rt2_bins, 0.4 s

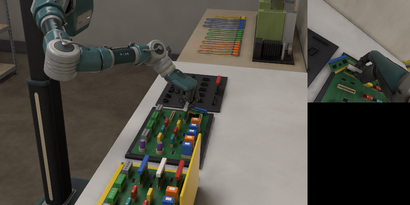R 573 -184 74, 9 3 -100, 99 -5 9, 6, tips 15 34 124, 24 55 126, 7 56 125, -10 43 56, -22 42 51. Base. Camera 792 -1431 697, -24 87 -44, 96 26 0

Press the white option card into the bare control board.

0 128 128 128 128 128 128 255 128 128 128 128 129 128 128 128 128 128 128 128 128 128 128 128 128 128
